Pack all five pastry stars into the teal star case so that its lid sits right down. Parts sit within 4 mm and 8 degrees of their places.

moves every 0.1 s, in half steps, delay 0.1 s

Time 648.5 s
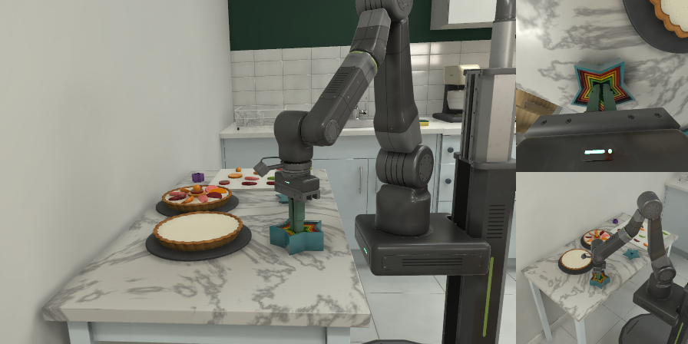C514 R520587470500600500449500586005e576461500

R478432545
R459464578499502502500
R450488594
R449496595499504502500
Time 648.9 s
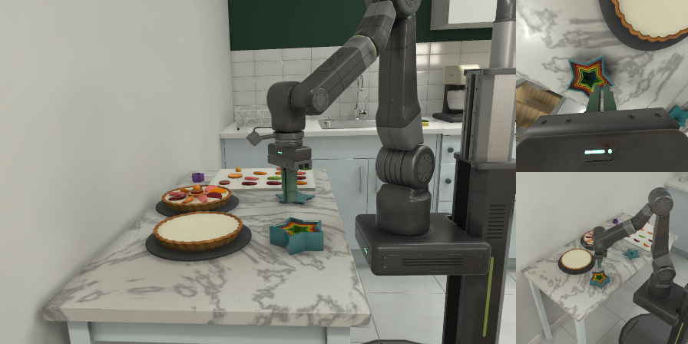C514 R515573480499600500449500586013e583458510

R449500595
R448500597500502504500
R448500597500504504500
R449500595500504504500
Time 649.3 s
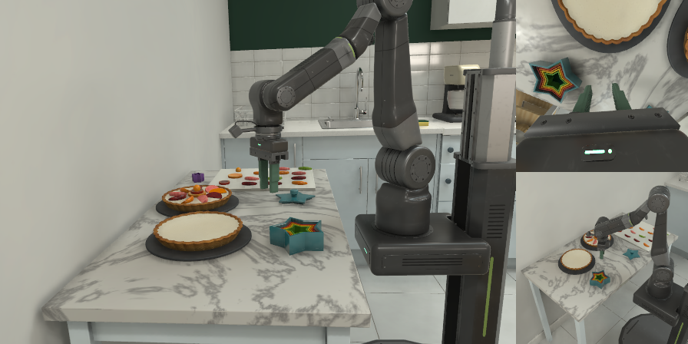C514 R503572501498600498451500587037e578458514

R449502595500504504500
R448502597500504504500
R448502597498504504500
R449500595498504504500
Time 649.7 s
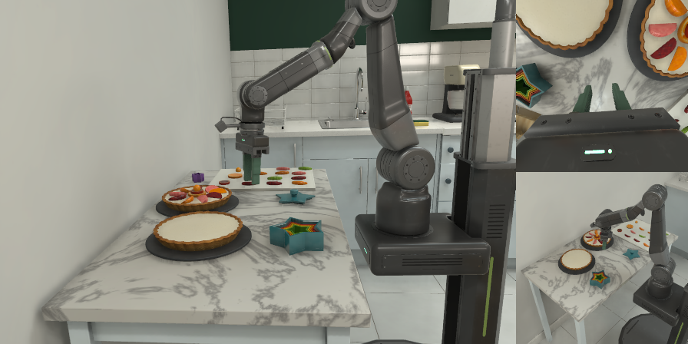C514 R492572522495600497454500589037e570460518

R449500595500504504500
R449500595500504504500
R449500595500504504500
R450500594500504504500
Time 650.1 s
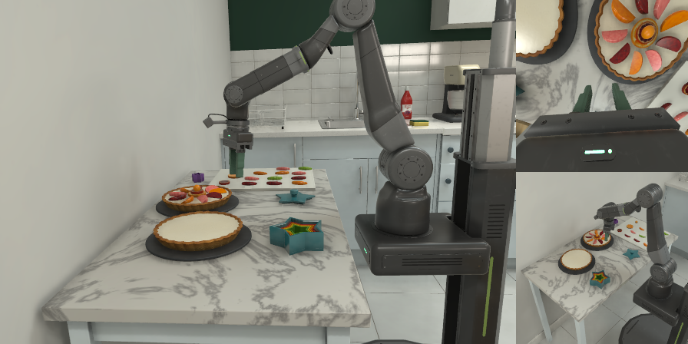C514 R481572543492600496456500590037e560463524

R450500594500504504500
R450500594500504504500
R450498594498504504500
R450498594498504504500
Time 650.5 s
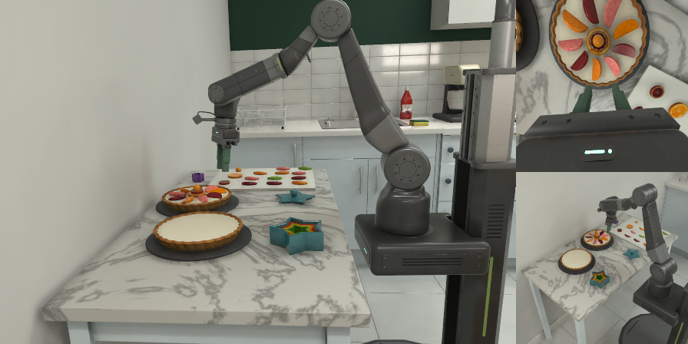C514 R469572564490599495459500591037e549469533

R451498594500504504500
R452498593500504504500
R450498592500504504500
R450500594500504504500
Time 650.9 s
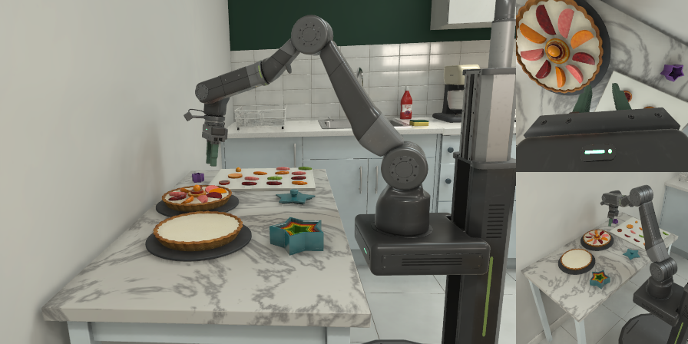C514 R458572585487599495462500592037e538477544

R450500594498504504500
R450500592498502504500
R450502592500502504500
R454510589500504504500
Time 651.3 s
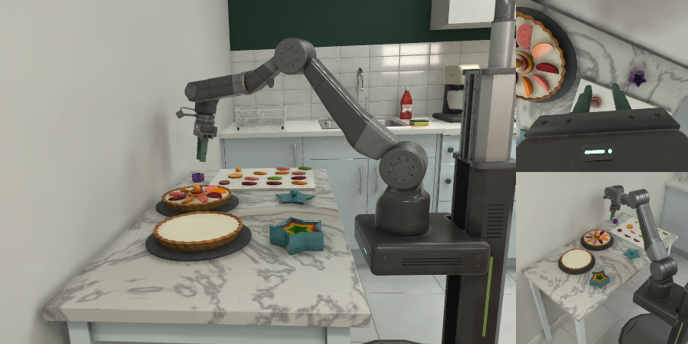C514 R446572606485599493464501593037e528490557

R461530573
R472548553501502503500
R483546528
R495532511
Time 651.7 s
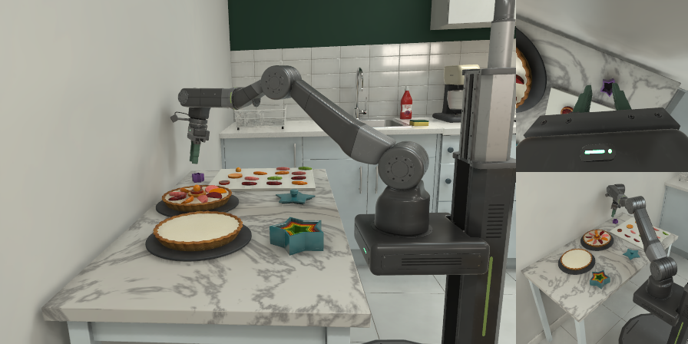C514 R437579623483598493466500594037e518508568

R500514500
hold
hold
hold
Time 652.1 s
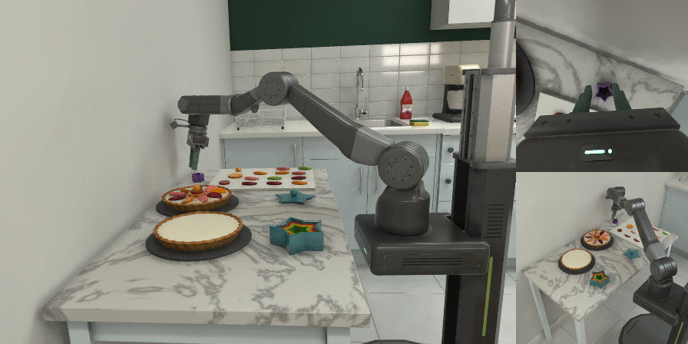C514 R436584624482598494466500594037e517511569

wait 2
R504498495
hold
R502496496
hold
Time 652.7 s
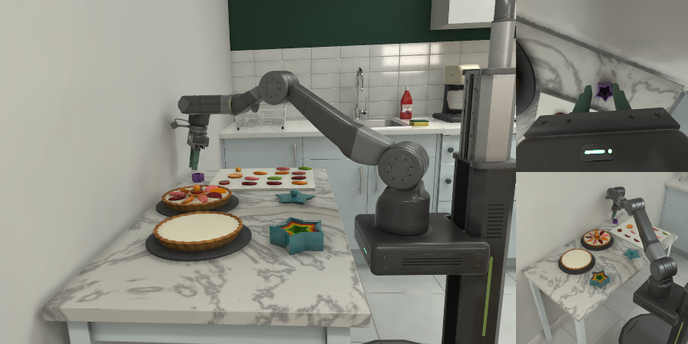C514 R436584624482598494466500594037e517510569

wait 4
R503504503
R504510506
R502514505500502500500
R500516500
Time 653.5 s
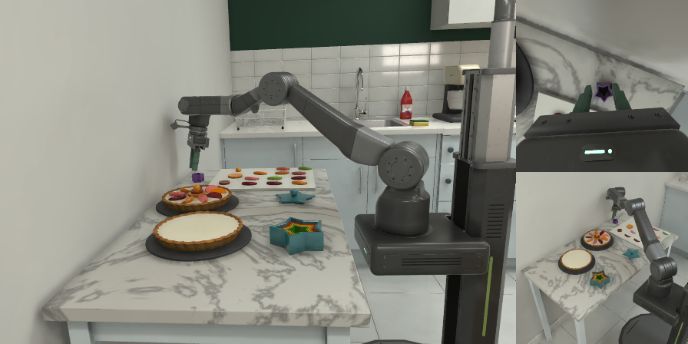C514 R437585625482598494466500594037e517511569

R501518498
R502516496
R503512497
R503506499
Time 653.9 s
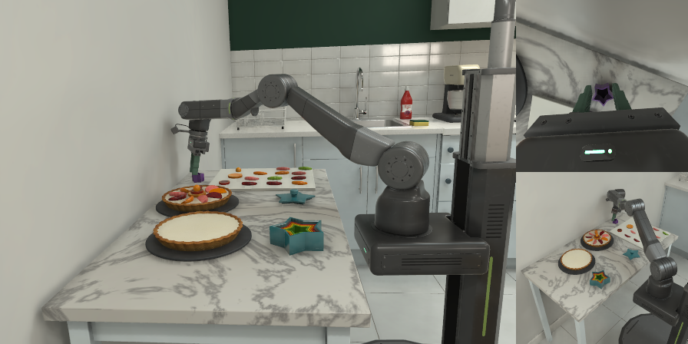C514 R436589625482598494467500594037e516513570

hold
R501498498
R502498496499500502486
hold
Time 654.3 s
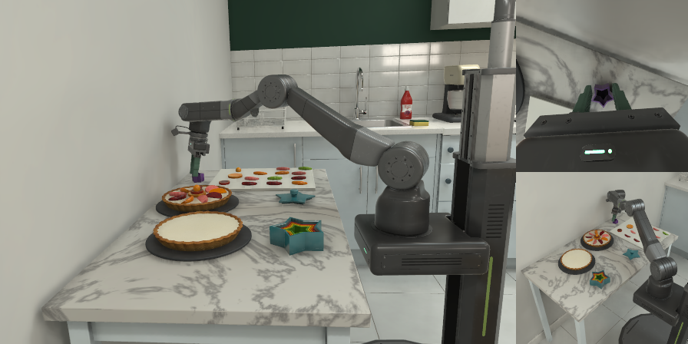C514 R436590625482598494467500594037e516513570

R503496499500500500500
hold
hold
hold
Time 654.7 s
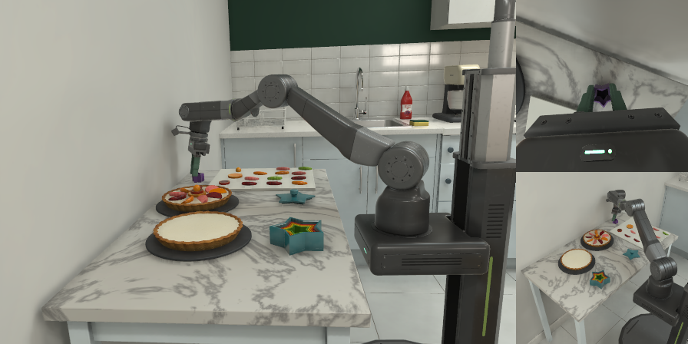C514 R437590625482598493467500594028e516513570

R501498498500500500493
R501498498500500500504
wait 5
R503476497
R504452495
